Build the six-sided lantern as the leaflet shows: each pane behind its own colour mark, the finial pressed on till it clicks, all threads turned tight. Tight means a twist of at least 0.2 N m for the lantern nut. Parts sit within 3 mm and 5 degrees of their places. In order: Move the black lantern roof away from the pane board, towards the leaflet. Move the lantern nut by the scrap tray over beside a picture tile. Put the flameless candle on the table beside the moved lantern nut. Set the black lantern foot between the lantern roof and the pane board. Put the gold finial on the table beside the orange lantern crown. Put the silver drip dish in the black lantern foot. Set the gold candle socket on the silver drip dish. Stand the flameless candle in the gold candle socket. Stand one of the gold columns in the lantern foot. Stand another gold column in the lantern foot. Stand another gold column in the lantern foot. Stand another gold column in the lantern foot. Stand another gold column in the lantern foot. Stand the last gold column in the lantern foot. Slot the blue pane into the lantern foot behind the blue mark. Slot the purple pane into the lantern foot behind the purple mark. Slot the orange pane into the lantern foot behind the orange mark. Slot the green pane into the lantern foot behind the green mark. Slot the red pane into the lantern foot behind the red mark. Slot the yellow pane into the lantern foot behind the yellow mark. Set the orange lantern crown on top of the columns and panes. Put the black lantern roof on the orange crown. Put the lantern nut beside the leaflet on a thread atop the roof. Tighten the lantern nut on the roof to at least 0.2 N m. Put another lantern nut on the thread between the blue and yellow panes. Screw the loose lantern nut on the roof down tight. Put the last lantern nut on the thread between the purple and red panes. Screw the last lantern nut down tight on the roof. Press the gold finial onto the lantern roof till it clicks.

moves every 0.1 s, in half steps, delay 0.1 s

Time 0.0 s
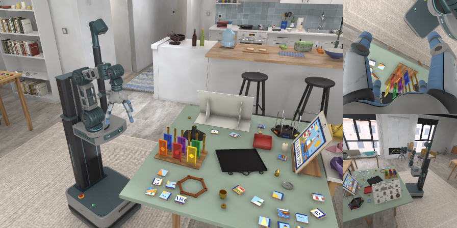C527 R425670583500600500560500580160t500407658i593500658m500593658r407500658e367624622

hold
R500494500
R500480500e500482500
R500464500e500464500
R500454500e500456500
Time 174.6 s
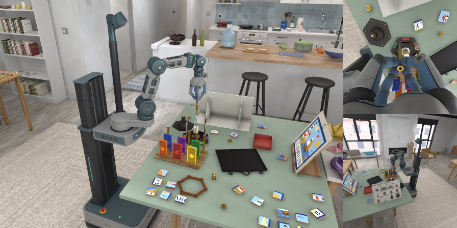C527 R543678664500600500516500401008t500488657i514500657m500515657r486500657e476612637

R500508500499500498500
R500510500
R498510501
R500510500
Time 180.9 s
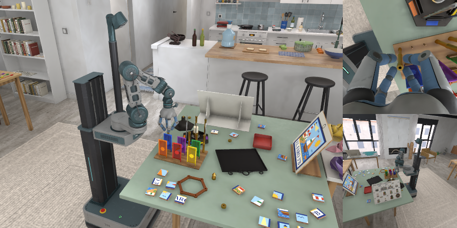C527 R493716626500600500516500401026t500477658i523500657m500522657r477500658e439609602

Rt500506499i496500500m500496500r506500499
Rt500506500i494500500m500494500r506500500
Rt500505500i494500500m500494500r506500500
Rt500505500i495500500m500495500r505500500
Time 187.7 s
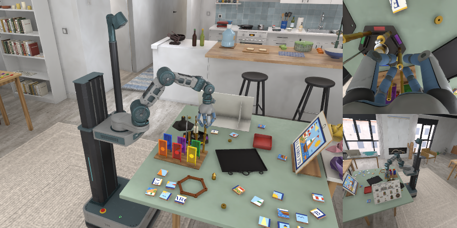C527 R557710635500600500516499401028t500476657i524500657m500524658r476500657e489623619

R492410494
R476422482
R459446468
R441480451
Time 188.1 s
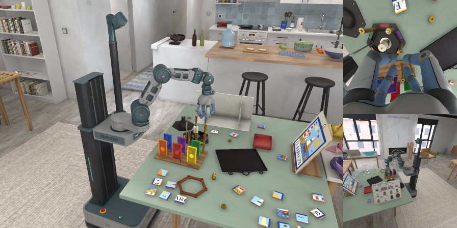C527 R552695631501600500516500401028t500476657i524500657m500524658r476500657e482618616

R428506442
R423520438
R423528438
R431536443e444490460
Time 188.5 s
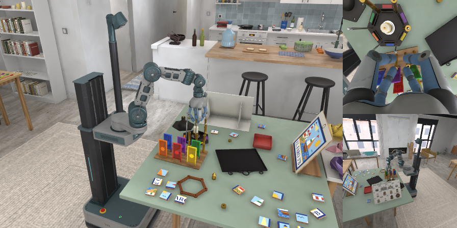C527 R536698618501600500516500401028t500476657i524500657m500524658r476500657e467613608

R443540455
R464542471
R484540488
R497526497
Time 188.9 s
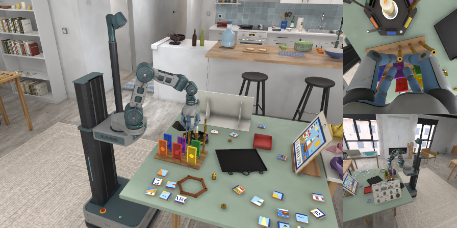C527 R528707611500600500516500401028t500476657i524500657m500524658r476500657e462612604

hold
R500500500
hold
R501502502
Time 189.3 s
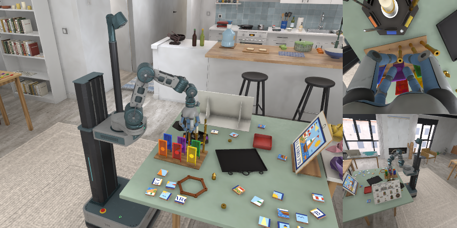C527 R528708611500600500516500401028t500476657i524500657m500524658r476500657e462612604

R500516500
R500532500
R500538500
R500534500
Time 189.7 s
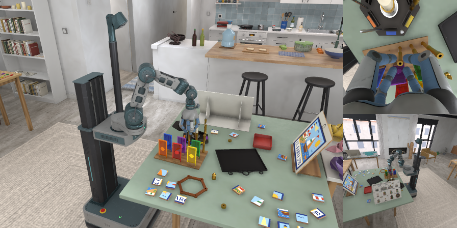C527 R528714611500600500516500401028t500476657i524500657m500524658r476500657e465613604

R500520500
hold
hold
Rt500504500i496500500m500495500r505500500
hold
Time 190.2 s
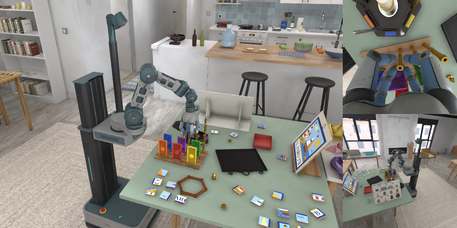C527 R528716611500600500516500401028t500476657i524500657m500524658r476500657e466614604

Rt500505500i496500500m500495500r505500500
Rt500505500i496500500m500495500r505500500
Rt500505500i496500500m500495500r505500500
Rt500505500i496500500m500495500r505500500
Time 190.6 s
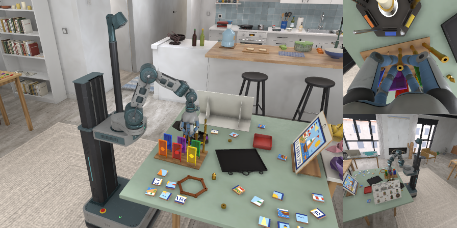C527 R528716611500600500516500401015t500483657i518500657m500517658r482500658e466614604

Rt500505500i495500500m500494500r505500500
Rt500499500i495500500m500500499r501500500
Rt500503498i495500498m500493497r506500497
Rt500509495i488500493m500485492r514500492
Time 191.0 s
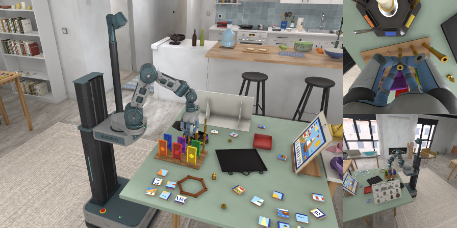C527 R528716611500600500516500401012t500484658i515500658m500516658r485500658e466614604

Rt500515492i480500488m500477487r522500487
Rt500515492i479500487m500477486r523500486
hold
hold
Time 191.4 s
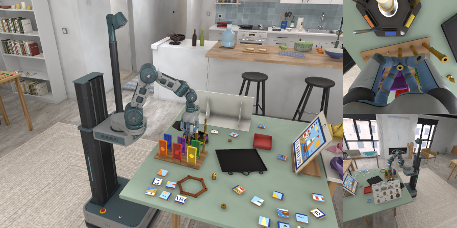C527 R528716611500600500516500401008t500486657i514500657m500514658r486500657e466614604

R500494500
R500476500
R499452502
R498428509
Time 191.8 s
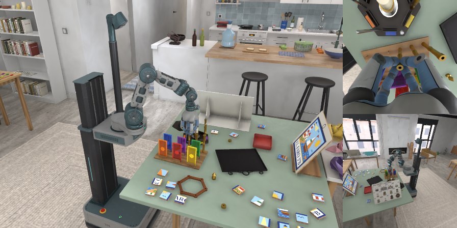C527 R528711612500600500516500401008t500486657i514500657m500514657r486500657e464613604

R499412519
R499408532
R501410544
R500416554
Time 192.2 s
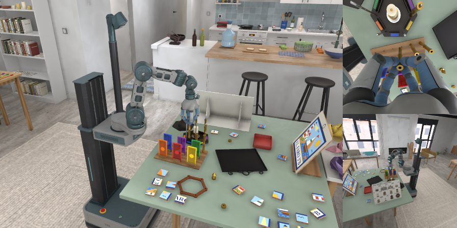C527 R527692618501600500516500401008t500486657i514500657m500514657r486500657e458611606

R498422563
R497430574
R497440580
R499456588
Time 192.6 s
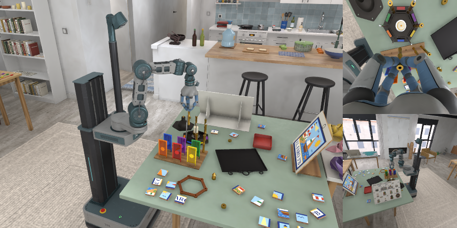C527 R527677633501600500516500401008t500486657i514500657m500514657r486500657e458610611

R499472594
R498484592
R498494582e525504528
R496504557
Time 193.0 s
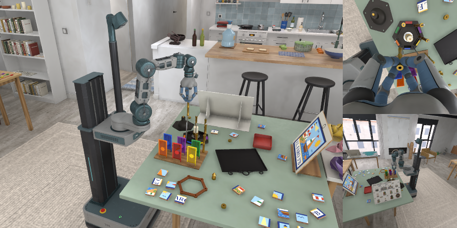C527 R526673652500600500516500401008t500486657i514500657m500514657r486500657e462610618

R499512532
R500510515
hold
hold
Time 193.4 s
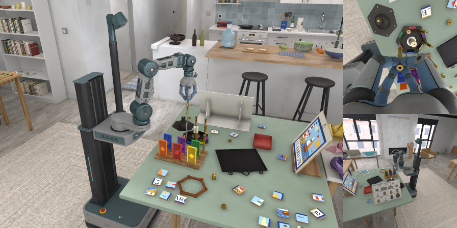C527 R526675657500600500516500401008t500486657i514500657m500514657r486500657e464611620

hold
hold
R499504498
R499508498
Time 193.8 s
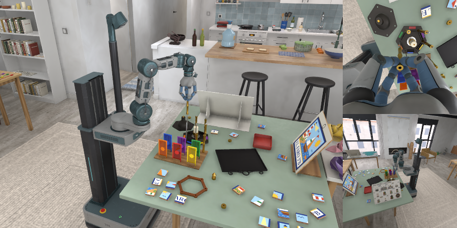C527 R526675656500600500516500401008t500486657i514500657m500514657r486500657e464611620

R500510500
R500510500
R498510499
R495508497
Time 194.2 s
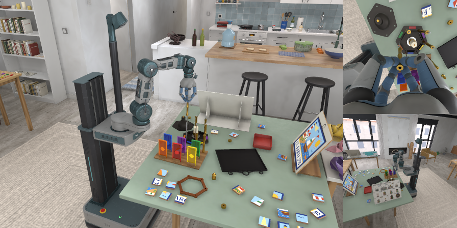C527 R526677656500600500516500401008t500486657i514500657m500514657r486500657e464611620

R493506498
R491506498
R491508498
R496510499
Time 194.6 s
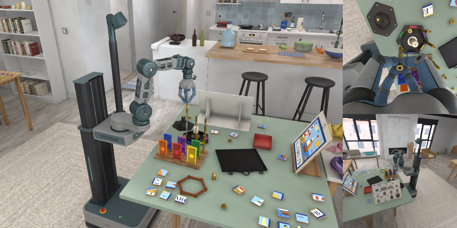C527 R525679656500600500516500401008t500486657i514500657m500514657r486500657e462610619

R500510500
R502508499
R502504499
hold
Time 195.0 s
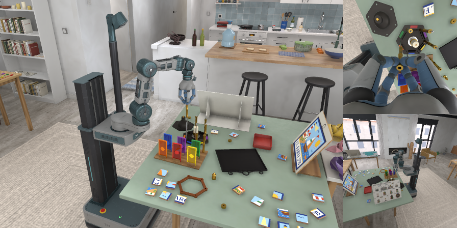C527 R525681656500600500516500401008t500486657i514500657m500514657r486500657e463610619

hold
Ri480499487m499478486
R500502500i480499487m499478486r522499486
R504510501m499478487r522499487
R507526502i480499488m499478487r522499487
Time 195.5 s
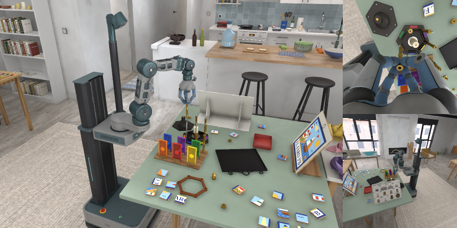C527 R525682656500600500516500401008t500486657i514500656m500514657r486500657e463611619

R506542500i480499488m499478487r522499487
R502562499i480499488m499478487r522499487
R500582500i480499488m498478487r522499487
R501594502i480499488m498478487r522499487
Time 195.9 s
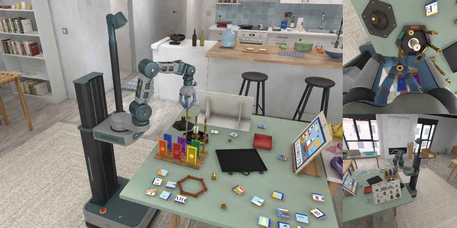C527 R526695656500600500516500401008t500486657i514500656m500514657r486500657e466612620

R500598500i480499488m498478487r522499487
R500586500i480499488m498478487r522499487
R500566500i480499488m498478487r522499487
R500540500i480499488m498478487r522499487
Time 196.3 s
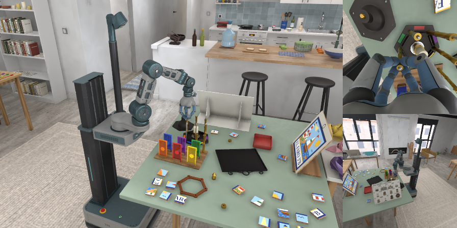C527 R526713656500600500516500401008t500486657i514500656m500514657r486500657e472614624

R499516498i480499488m498478487r522499487
Ri480499488m498478487r522499487
Ri480499488m498478487r522499487
Ri480499488m498478487r522499487
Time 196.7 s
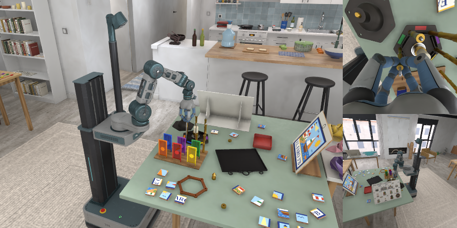C527 R526715656500600500516500401009t500486657i515500657m500514658r486500657e472614624

R500502500t500508496i489499494m499487493r513499493
Rt500501500i499500500m500499500r501500500
Rt500498500i502500500m500502500r498500500
Rt500496500i504500500m500504500r496500500
R500502500t500492499i508500499m500508499r491500499
Rt500492500i508500500m500508499
Ri505500501m500505500
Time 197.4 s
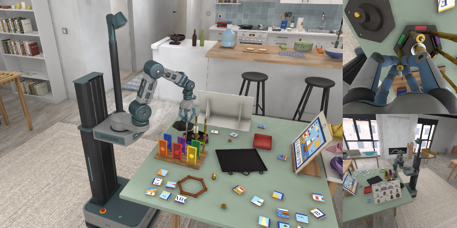C527 R526716656500600500516500401021t500480657i520500657m500520657r480500657e472614624

Rt500498501
R500488500
R500468500
R500442500r500500501
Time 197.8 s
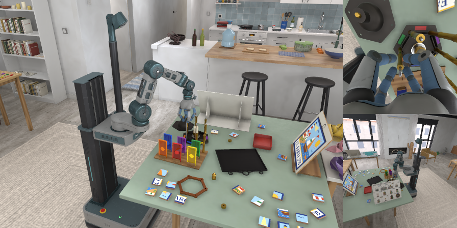C527 R526714656500600500516500401028t500476658i524500658m500524658r476500657e471614623

R502418499
R502410493
R503416482
R508434464
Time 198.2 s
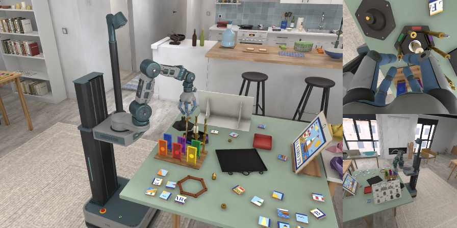C527 R526697655501600500516500401028t500476658i524500658m500524658r476500658e465611620

R516462441
R522490420
R523512410
R524524407
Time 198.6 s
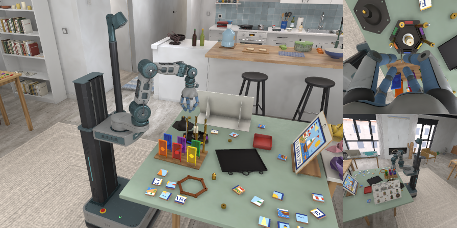C527 R530690642500600500516500401028t500476658i524500658m500524658r476500658e464611614

R524528405
R524530405e512510465
R526528405
R523530410
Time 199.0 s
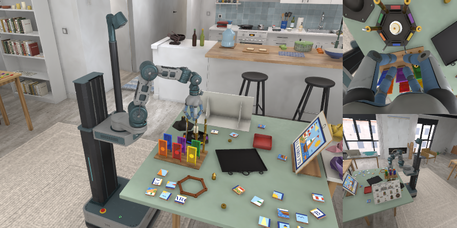C527 R535697621500600500516500401028t500476658i524500658m500524658r476500658e467613607

R519538425
R514542448
R506542471
R501534489
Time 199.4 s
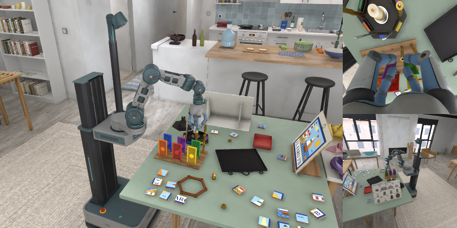C527 R539705607500600500516500401028t500476658i524500658m500524658r476500658e471615603

hold
hold
R500500500
hold
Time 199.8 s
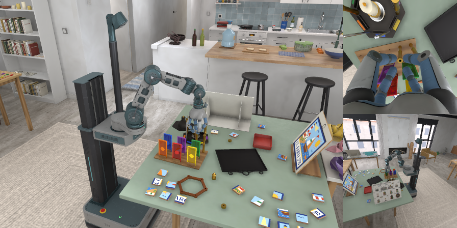C527 R539708606500600500516500401028t500476658i524500658m500524658r476500658e472616603

R500508500
R500524500
R500536500
R500538500
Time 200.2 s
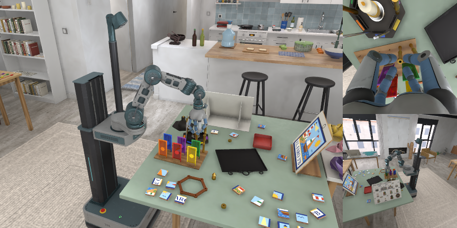C527 R539711606500600500516500401028t500476658i524500658m500524658r476500658e474617603

R500528500
hold
R500502500
hold
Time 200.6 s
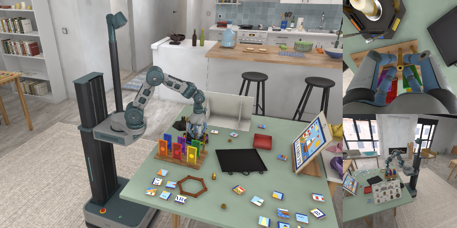C527 R539716606500600500516500401028t500476658i524500658m500524658r476500658e475617603

Rt500506500i494500500m500495500r506500500
hold
Rt500506500i494500500m500495500r506500500
Rt500506500i494500500m500495500r506500500
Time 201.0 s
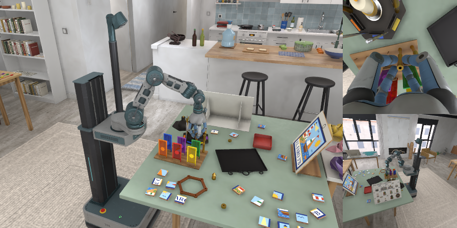C527 R539716606500600500516500401018t500482658i519500658m500519658r481500658e475617603

Rt500506500i494500500m500495500r506500500
Rt500506500i494500500m500495500r506500500
Rt500503499i495500498m500496498r505500498
Rt500508495i487500492m500487493r513500492
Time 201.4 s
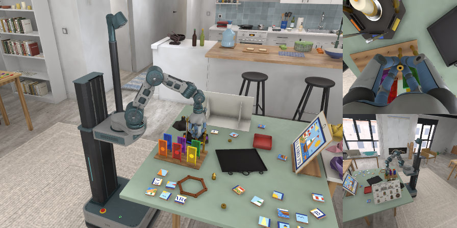C527 R539716606500600500516500401011t500486659i515500659m500517659r485500659e475617603

Rt500513491i479500486m500479487r521500486
Rt500515491i477500485m500477486r523500485
Rt500514492i478500487m500478487
R500498500r522500487
